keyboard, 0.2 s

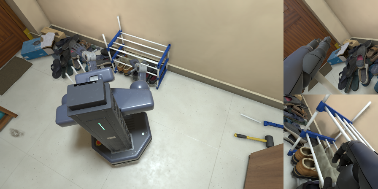R -152 1231 966, -17 94 29, -44 -33 84, 20, tips 17 22 107, 17 71 108, 6 44 74, -10 41 66, -22 39 60. L -564 1064 990, -34 88 33, 62 47 -63, 29, tips 55 -104 74, 27 -143 97, 4 -153 102, -18 -145 97, -40 -123 85. Base. Camera 1586, -5 88 48, 100 5 0

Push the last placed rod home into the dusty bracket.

L> d2 f8 x1
